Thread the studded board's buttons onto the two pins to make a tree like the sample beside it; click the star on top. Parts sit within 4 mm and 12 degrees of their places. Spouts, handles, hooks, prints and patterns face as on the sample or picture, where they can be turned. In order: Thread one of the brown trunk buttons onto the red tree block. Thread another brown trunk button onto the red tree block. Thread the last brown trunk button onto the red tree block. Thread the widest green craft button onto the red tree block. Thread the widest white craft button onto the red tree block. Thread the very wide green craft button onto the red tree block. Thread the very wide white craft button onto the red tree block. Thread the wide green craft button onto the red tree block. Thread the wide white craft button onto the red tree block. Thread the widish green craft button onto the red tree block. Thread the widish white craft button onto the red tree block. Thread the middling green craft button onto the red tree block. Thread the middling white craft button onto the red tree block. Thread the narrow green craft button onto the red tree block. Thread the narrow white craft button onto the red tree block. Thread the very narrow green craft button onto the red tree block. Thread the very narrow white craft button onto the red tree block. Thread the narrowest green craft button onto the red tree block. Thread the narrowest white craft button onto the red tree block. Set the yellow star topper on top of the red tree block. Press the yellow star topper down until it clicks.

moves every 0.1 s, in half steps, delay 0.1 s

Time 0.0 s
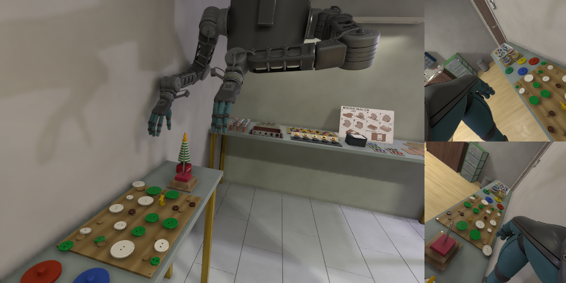C517 R450566492500600500471500404096t515488623i521606624m504606625r487607622e483498599 L510539425500600500528501596096t515512623i521394624m504394625r487393622e605477428

hold
Le504518507
L499500501e510546520
Le514564531
L499500501e512568535
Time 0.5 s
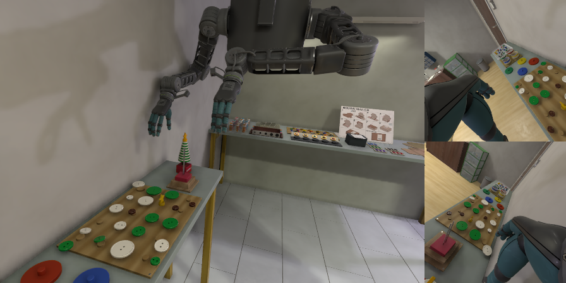C517 R450566492500600500471500404096t515488623i521606624m504606625r487607622e483498599 L510539425500600500528500596096t515512623i521394624m504394625r487393622e606481429

Le509568540
Le507566544
Le504562547
L500500500e501560550
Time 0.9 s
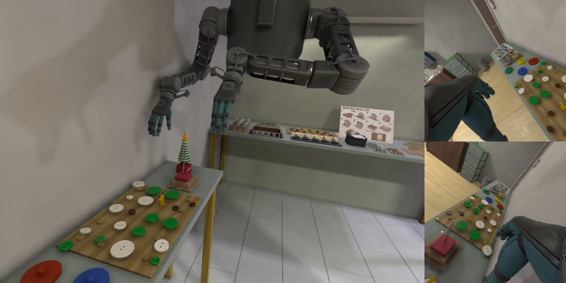C517 R450566492500600500471500404096t515488623i521606624m504606625r487607622e483498599 L510539425500600500528500596096t515512623i521394624m504394625r487393622e608495437

L499498501e497558554
Le494554556
L499500499499500501500e495538542
Le499516520
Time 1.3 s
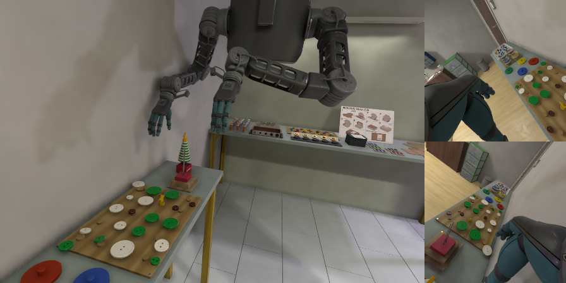C517 R450566492500600500471500404096t515488623i521606624m504606625r487607622e483499599 L510539425500600500528500596096t515512623i521394624m504394625r487393622e607506448

hold
hold
hold
R517494495496502496500 L520512520
R535490491493502493500 L544526541501498501500
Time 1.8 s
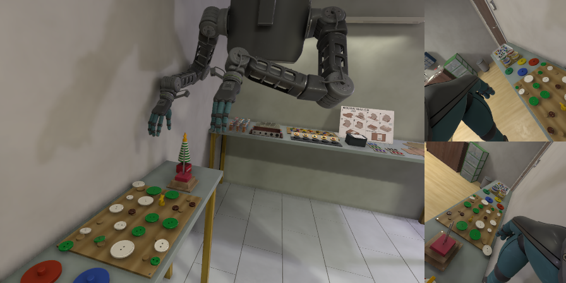C517 R450566492500600500471500404096t515488623i521606624m504606625r487607622e483498599 L510539425500600499528501596096t515512623i521394624m504394625r487393622e607508451

R549488489491502490500 L573544564501494504500
R552486486488504487500 L585550574500492506500
R559484485484504482500 L594554582501490507500e599522548
R563484484480506480500 L596554583501488507500e599514548
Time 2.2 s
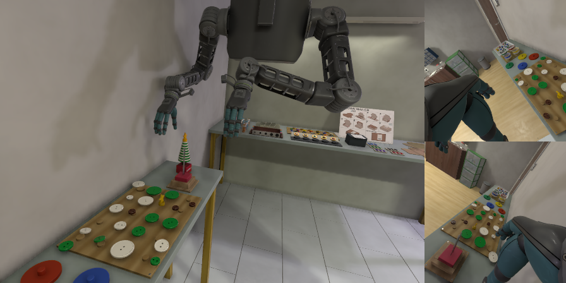C517 R459563489507600494469496405096t515488623i521606624m504606625r487607622e488498600 L523547436497600499525502597096t515512623i521394624m504394625r487393622e621514457

R565482485477506477500 L594554582501488507500e598506552
R565484485479506476500 L593556583501488507500e596500556
R562484485479506476500 L593554583501488507500e593490556
R563484484479506476500 L594554582501486507500e590484556
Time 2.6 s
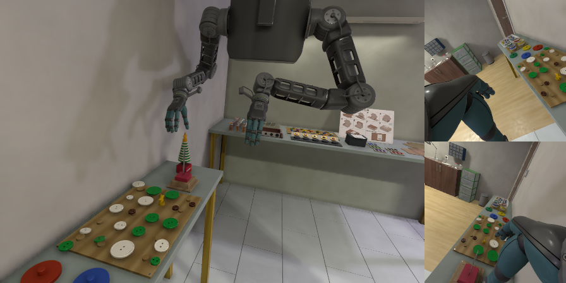C517 R470560486519596480464488407096t515488623i521606624m504606625r487607622e494496602 L540556451492600499517502598096t515512623i521394624m504394625r487393622e641515468

R565484485479506476500 L594554582500488508500e586476555
R563484484479506479500 L593556583500488508500e581472551
R560486484481504482500 L593554583501490507500e572468545
R555486486487504485500 L590554580503490506500e561466542
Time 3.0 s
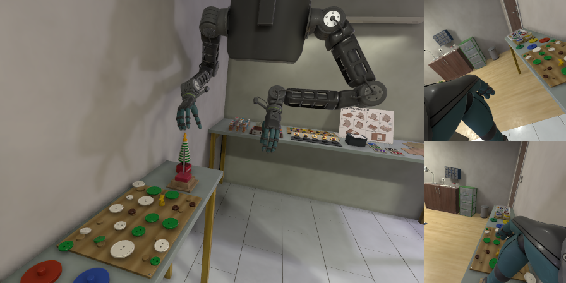C517 R486556481534587463457480412096t515488623i521606624m504606625r487607622e497493604 L561569470486599498508504600096t515512623i521394624m504394625r487393622e659511479

R546488488489502488500 L576544567501494504500e548470532
R539490489492502491500 L557532549500496503500
R522494494 L528518526
hold
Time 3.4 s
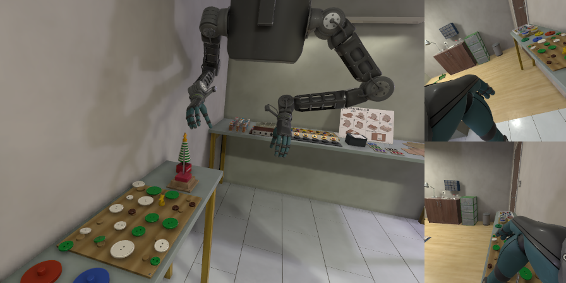C517 R496553478540580455453476415096t515488623i521606624m504606625r487607622e500493604 L577578484482598497503503600096t515512623i521394624m504394625r487393622e670505486

hold
hold
hold
L500500500 B501500497
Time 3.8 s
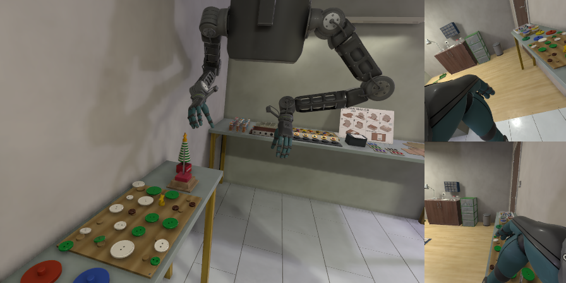C517 R497553478541580455453476415096t515488623i521606624m504606625r487607622e501493604 L578579485482598497503503600096t515512623i521394624m504394625r487393622e670504486

B503500490
B505500483
B507500476
B510500469
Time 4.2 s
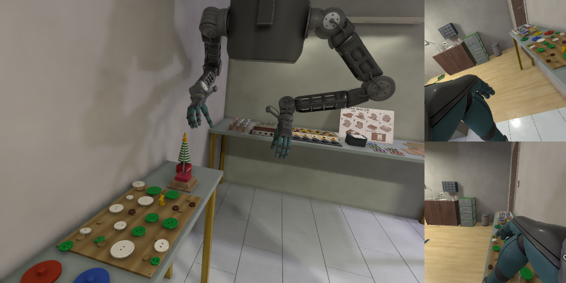C517 R496553478540580454451476416096t515488623i521606624m504606625r487607622e503493605 L577579484482598498504503600096t515512623i521394624m504394625r487393622e669504482

B512501461
B515501455
B517501449
R499500499 B520502443
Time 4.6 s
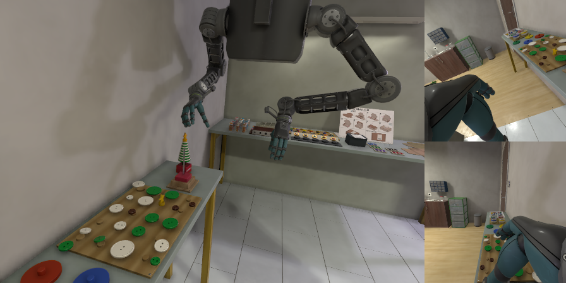C517 R490553480535580451444476421096t515488623i521606624m504606625r487607622e509493606 L572579478482598499514503599096t515512623i521394624m504394625r487393622e662504467

B522504437
B524506432
B526507428
B527508424
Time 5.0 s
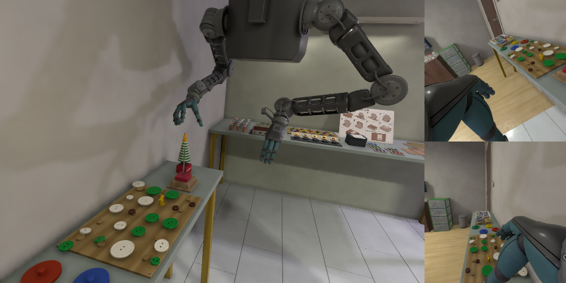C517 R480553485525580445430476433096t515488623i521606624m504606625r487607622e522493604 L559579467482598503532503595096t515512623i521394624m504394625r487393622e648504441

B529511421
B530513417
B531516415
B531518412
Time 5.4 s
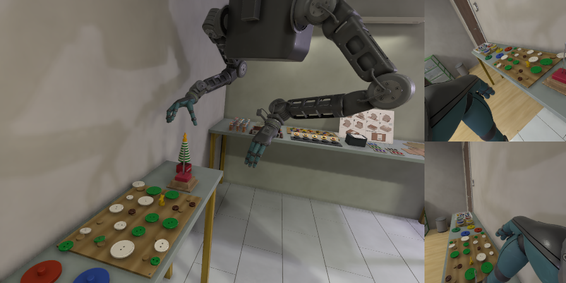C517 R473553490514580441418476448096t515488623i521606624m504606625r487607622e539493597 L547579457483598506550503586096t515512623i521394624m504394625r487393622e625504410

B531520411
B530523411
B527525411
B526526411
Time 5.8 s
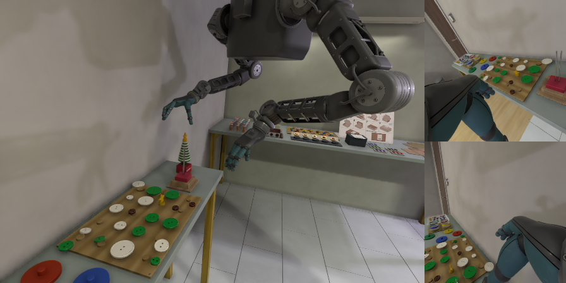C517 R466553496499580439408476470096t515488623i521606624m504606625r487607622e559493583 L530579445485598510570503571096t515512623i521394624m504394625r487393622e595504380

B524527412
B522528414
B519528416
B516527419
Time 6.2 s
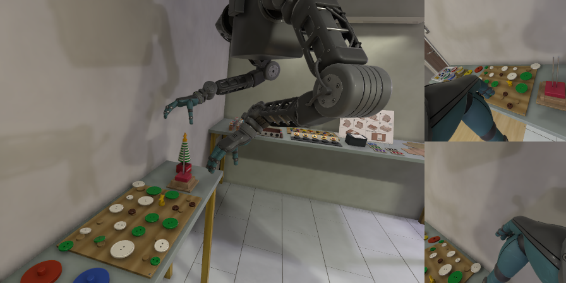C517 R466553501484580442403476494096t515488623i521606624m504606625r487607622e577493563 L515579436488598514586503551096t515512623i521394624m504394625r487393622e562504357

B513526423
B511525427
B509524431
B507522435
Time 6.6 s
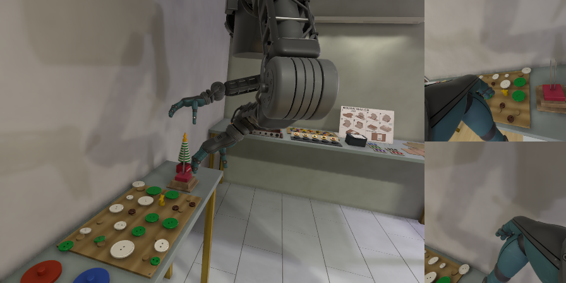C517 R470553506471580447404476517096t515488623i521606624m504606625r487607622e593493541 L503579431492598516595503530096t515512623i521394624m504394625r487393622e531504344

B505520441
B504518447
B503515453
B502513460
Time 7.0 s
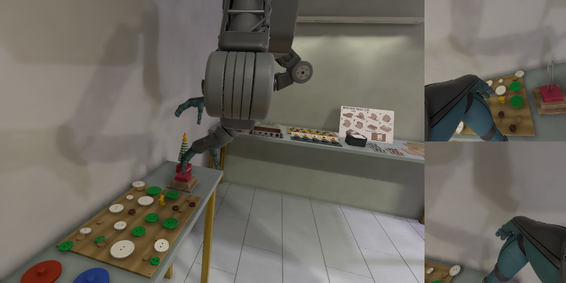C517 R477553509461580454410476535096t515488623i521606624m504606625r487607622e603493522 L495579429495598517599503511096t515512623i521394624m504394625r487393622e508504338

B501511467
B501508473
B500506480
B500504488
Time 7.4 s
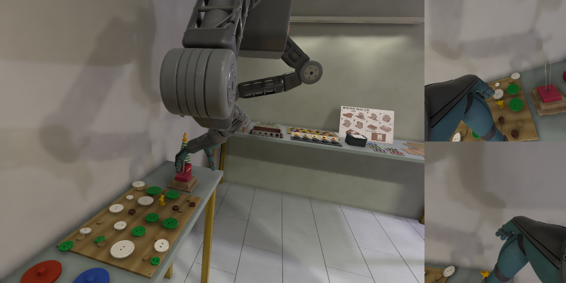C517 R481553510456580458414476544096t515488623i521606624m504606625r487607622e608493510 L491579429497598518600503501096t515512623i521394624m504394625r487393622e495504337

B500502495
hold
hold
hold
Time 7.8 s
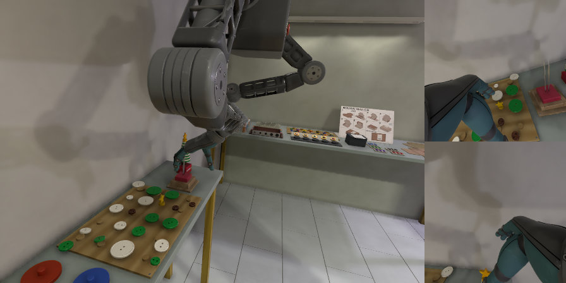C517 R482553510456580459415476546096t515488623i521606624m504606625r487607622e609493508 L490579429497598518600503498096t515512623i521394624m504394625r487393622e493504337

hold
hold
Lm500501500
Li498500500m500515500r500508501
Li496500500m500547485r500538496
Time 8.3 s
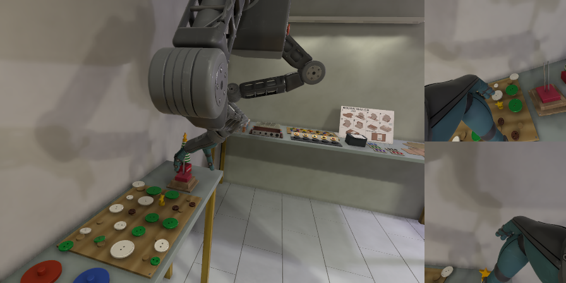C517 R482553510456580459415476546096t515488623i521606624m504606625r487607622e609493508 L490579429497598518600503499096t515512623i521394624m504394625r487393622e493504337

Li495500500m501554465r502562471
Lm502540454r502552451
Li498500500m502516466r503525452
hold
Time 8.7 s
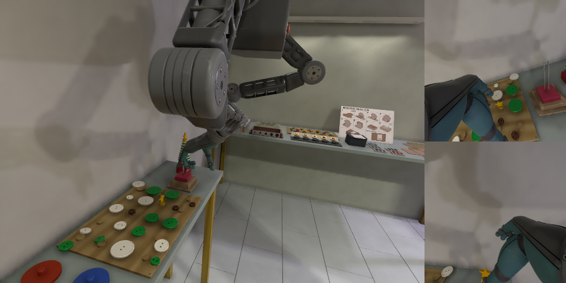C517 R482553510456580459415476546096t515488623i521606624m504606625r487607622e609493508 L490579429497598518600503499073t515512623i516396624m505452591r489456593e493504337

Lm501501494r500500491
Lm500501498r500500497
R501500504 L500502500t500489501i500511501
R504500510 L500506497i500511502
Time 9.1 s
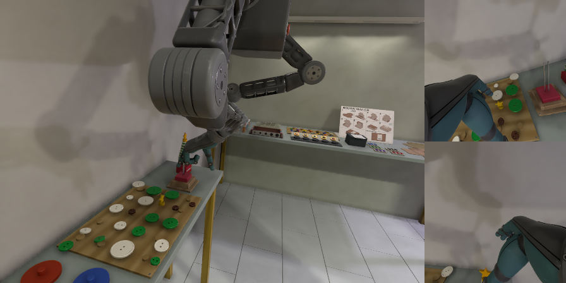C517 R482553510456580459415476546096t515488623i521606624m504606625r487607622e609493508 L490579429497598518600503499072t515512623i515394624m506456574r490460567e493504337

R506500516 L500510494500498500500t500487500i500513499
R506500516 L502516493503498500500t500490496i500512490
R506500516 L500520494503496500500t500488489i500513485
R506500516 L500524492503496500500t501488484i501511485
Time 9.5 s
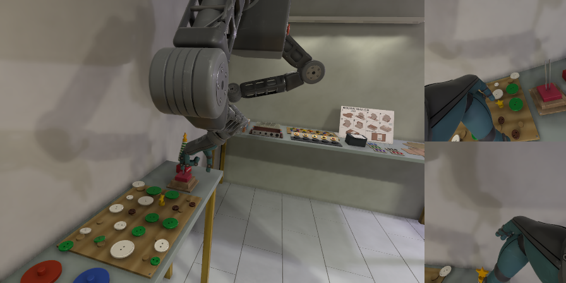C517 R483553513456580459415476546096t515488623i521606624m504606625r487607622e610492511 L490581429497598519600503499047t515496623i515413623m506457574r490460566e493504337

R509500522 L499526490504494499500t501490487i501510492
R510500526 L499530487506492500500t501489492i501508497
R512500532 L499534490506490500500t500491496i501506497m500500499r500499499
R512500535 L500534492506490500500t500496499i500503500m500499500r500499500
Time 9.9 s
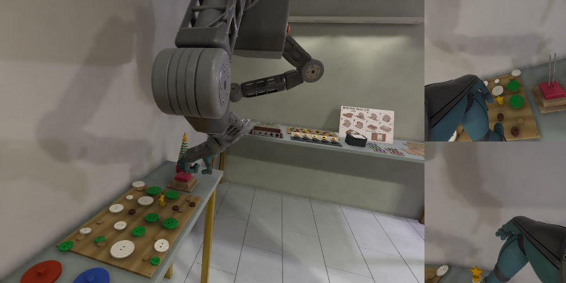C517 R485553517456580459415476546096t515488623i521606624m504606625r487607622e611490517 L490586427496598521600503504025t517482607i517427608m506457574r490460566e494504337

R512502535 L500534492506490500500t500499500m500500501
R514502533 L500534492507490499500i500500501m500500501r500500501
R514502533 L502536493507490499500t501492498i502510496m500500499r500500499e502510509
R512500532 L502534493506490500500t500499500i500499500m500500499r500501500e502510511
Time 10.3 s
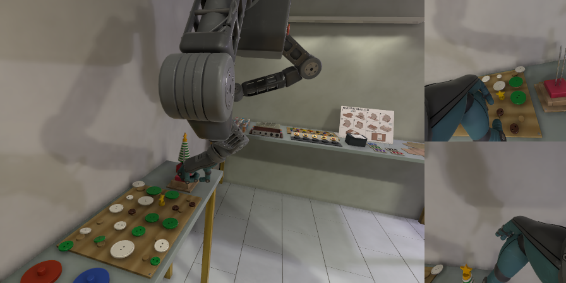C517 R488553524455580459415476546096t515488623i521606624m504606625r487607622e612485527 L490593425495597525599503511019t517477606i517430608m506456575r490459566e496506338

R511500533e501478534 L500534494506490500500i499497501
R514500533e504490502 L502534496507490499500t500504501i499495502m500500501r500500501
R511500533e507502478 L500536494506492500500
R512500532e506504473 L500536494506492500500
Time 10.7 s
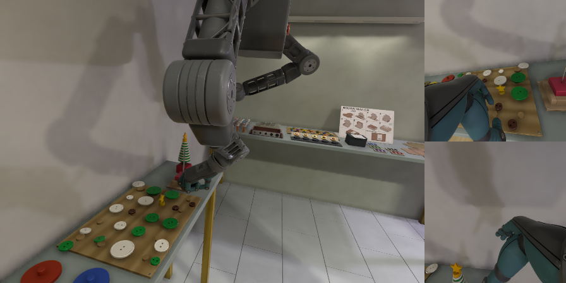C517 R490553531455580459415476546096t515488623i521606624m504606625r487607622e612481534 L490600424493595530598502518017t517476606i517430608m506456574r490460566e497508340

R510500529e504502480 L500532497506494500500
R509500522e502502487 L501530499503494500500
R506500516e501504489 L500526497
R506500516e502506485 L500522500500498500500
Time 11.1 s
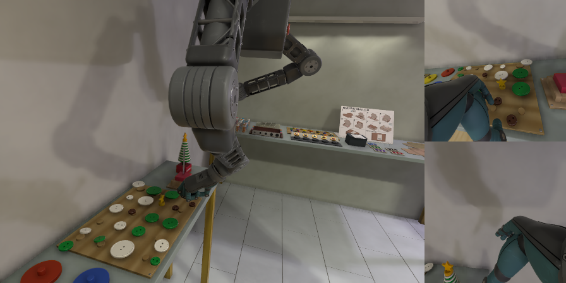C517 R492553537455580459415476546096t515488623i521606624m504606625r487607622e613482530 L490607423491594532597501523019t517477606i517430608m506456575r490460566e499510343

R505500514e501508480 L499516499
R505500514e498510477 L500512500
R505500512e500508482
Re499506490 L499502501
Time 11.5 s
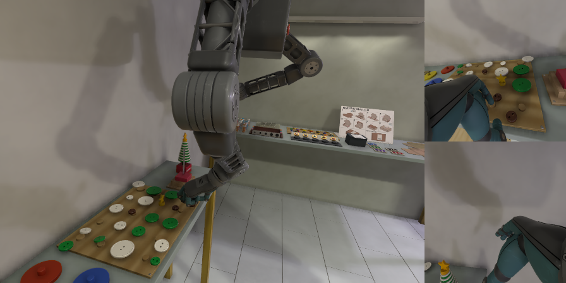C517 R494553540456580459415476546096t515488623i521606624m504606625r487607622e613483526 L490611423491594532597501524019t517477606i517430608m506456575r490460566e499512345

hold
hold
hold
L498508518501500499500
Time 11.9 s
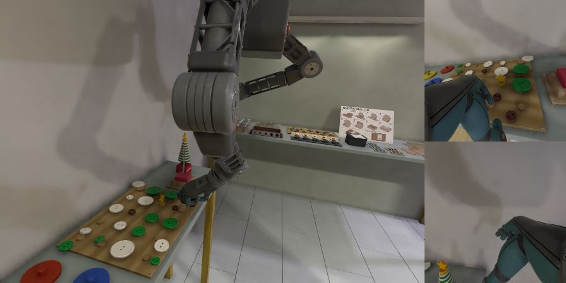C517 R494553541455580459415476546096t515488623i521606624m504606625r487607622e613484525 L490611423491594532597501523019t517477606i517430608m506456575r490460566e499512345

L495516534
L493530541
L494538529
L496534517
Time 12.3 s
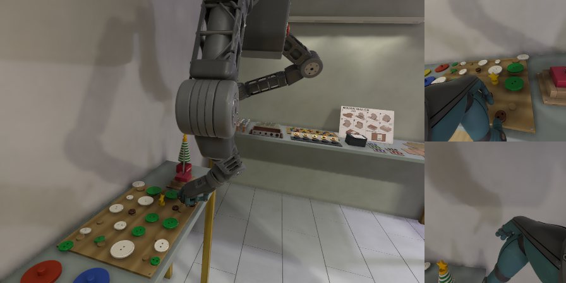C517 R494553541455580459415476546096t515488623i521606624m504606625r487607622e613484525 L489616429491594533597501524019t517477606i517430608m506456575r490460566e500515349

L500524506
L501512499
hold
hold
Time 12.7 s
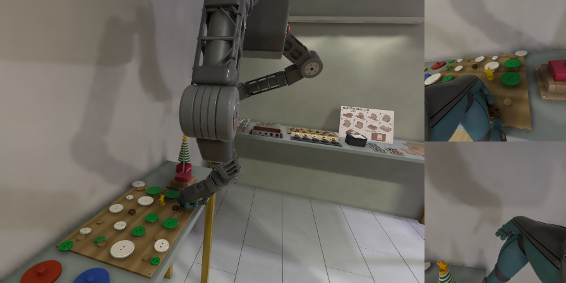C517 R494553541455580459415476546096t515488623i521606624m504606625r487607622e613484525 L489620431491594533597501524019t517477606i517430608m506456575r490460566e501518354

hold
L500502500t500488500i501512500
L500504500t500497500i500502499m500500499r500500499
Lt501495499i501504498m500500497r500500498
Lt500503499i500503499m500500499r500500499
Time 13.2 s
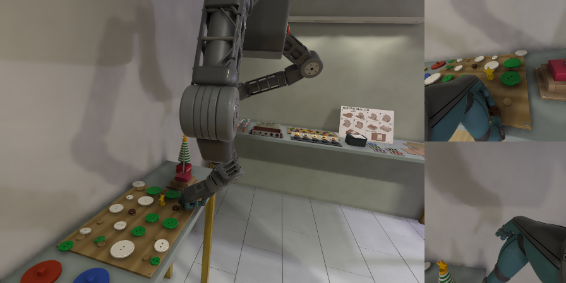C517 R494553541455580459415476546096t515488623i521606624m504606625r487607622e613484525 L489620431491594533597501524011t517471606i517434608m506456574r490460566e501518354

Lt500498498i501508498m500500498r500500498
L500498500t500494497i501510496m500500497r500500497
L500492500t501491497i502508496
L500482500t500495498i501505498m500500497r500500497
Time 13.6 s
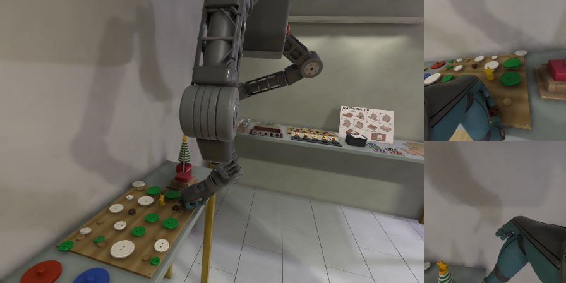C517 R494553541455580459415476546096t515488623i521606624m504606625r487607622e613484525 L489620431491594533597501524010t517472606i518437607m506456570r490460563e501518354

L501466499t500499499i501503499m500500497r500500497
L500458500m500500497e490486480
L500470500m500500497r500499497
L499488501t500497499i500506498m500500497
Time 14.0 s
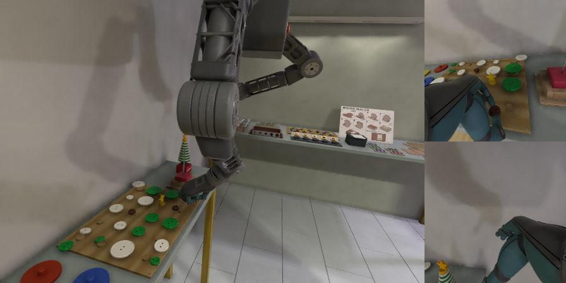C517 R494553541456580459415476546096t515488623i521606624m504606625r487607622e613484525 L489613431491594533597501523010t518471606i518437608m506456567r490459559e500516351

hold
Lm500499498r500499498
L499496501
L497474503500504500500
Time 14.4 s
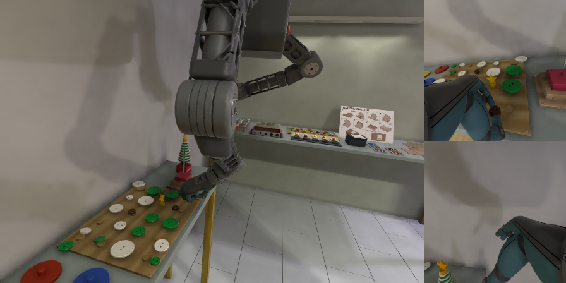C517 R494553541455580459415476546096t515488623i521606624m504606625r487607622e613484525 L489613431491594533597501524010t518471606i518437608m506456564r490458557e500515350

L497446505500508500500
L491420516500520500500
L484406530500534500500e458464462
L476406543501544501500r500499500e445464469
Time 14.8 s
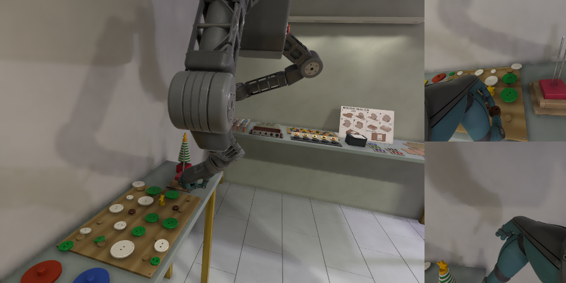C517 R494553541456580459415476546096t515488623i521606624m504606625r487607622e613484525 L489603432494594533599500517010t518471606i518437608m506455563r490458556e498512345

L474416550501548501500t500496498i502508497e443468478
L474426558500550500500t500495498i502509496m500500499
L469432565500552500500t499496498i501508497
L465440572501550499500t500497498i501506497
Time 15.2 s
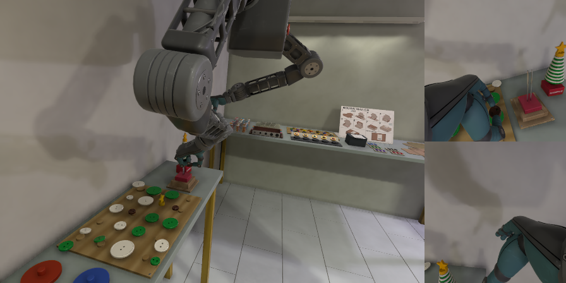C517 R494553541455580459415476546096t515488623i521606624m504606625r487607622e613484525 L484585442504594533599501484010t518471607i518437608m506455563r490457556e486506341

L463446579501548499500
L461460586500544500500e429498544
L461474586500538500500e432502556
L468494569500524500500e452506551
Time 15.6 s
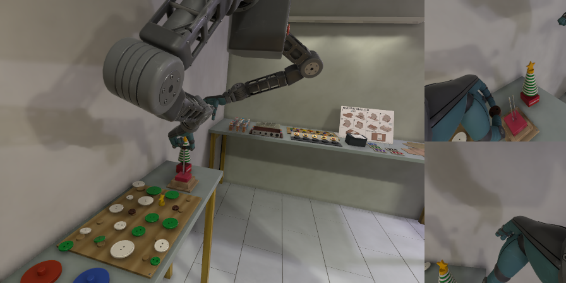C517 R494553541455580459415476546096t515488623i521606624m504606625r487607622e613484525 L476574460516594529586501449010t518471607i518437608m506455562r490457556e474504346

L480506544e475510538
L492510521500502500500
R500500500
hold
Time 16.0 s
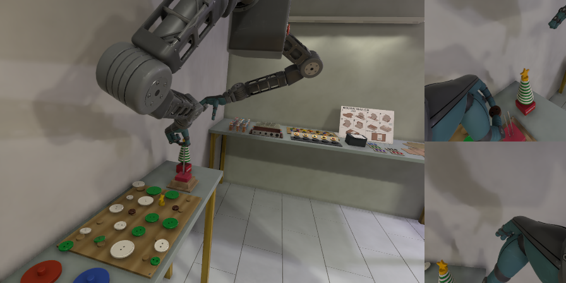C517 R494553541455580459415476546096t515488623i521606624m504606625r487607622e613484525 L473574468519594528582500443010t518471607i518437608m506455562r490457556e467505354

hold
L512506513494496500500
L520514525490492501500
L518514527i501507496
